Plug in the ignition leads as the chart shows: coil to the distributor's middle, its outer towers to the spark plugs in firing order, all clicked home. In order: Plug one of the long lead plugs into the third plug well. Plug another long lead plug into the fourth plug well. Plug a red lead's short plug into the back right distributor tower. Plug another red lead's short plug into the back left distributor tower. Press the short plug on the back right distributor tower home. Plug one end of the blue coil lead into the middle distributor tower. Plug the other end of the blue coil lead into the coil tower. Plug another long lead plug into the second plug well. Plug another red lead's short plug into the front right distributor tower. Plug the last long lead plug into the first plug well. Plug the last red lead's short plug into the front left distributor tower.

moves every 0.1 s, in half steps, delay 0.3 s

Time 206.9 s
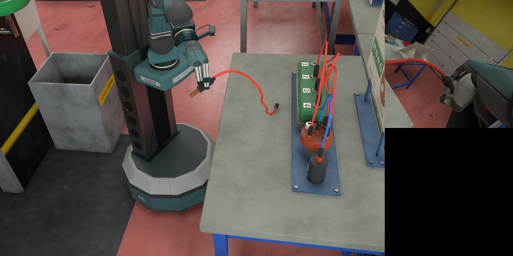C541 R494653467515588455514454413005t518532606i518559608m507546562e459643598

R446414512501522468500t501514493i503485491
R454426515504522468500t502516491i504483489
R461440518506520469500t502518490i504481488
R473456522508518469500t503520489i504480486
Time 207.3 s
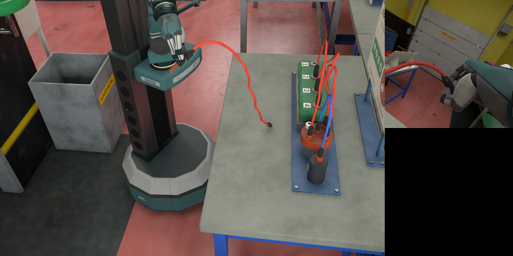C541 R482632469527583452488454412005t518532606i518559608m507546562e456643597

R485476526514518468500
R501502528520516470500
R515526534523512472500
R531550538525510476500
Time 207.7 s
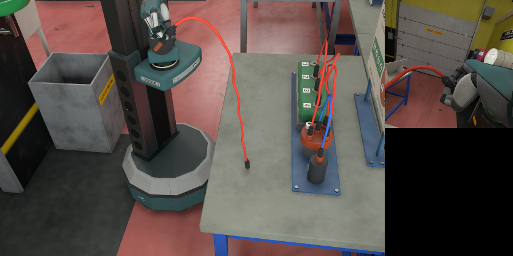C541 R474618474540577451463465414004t517533606i518559607m507546563e454646593

R543568540528508479500
R552582537530504483500
R555588534531502488500
R556588535530502490500
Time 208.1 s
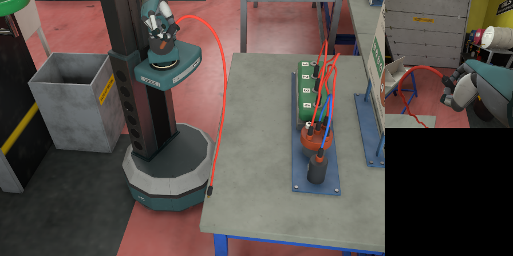C541 R479625481551576460450488414004t517533606i518559607m507546563e454640602

R556588535530502490500
R560588537528502493500
R563584540525500494500
R564580545521498496500
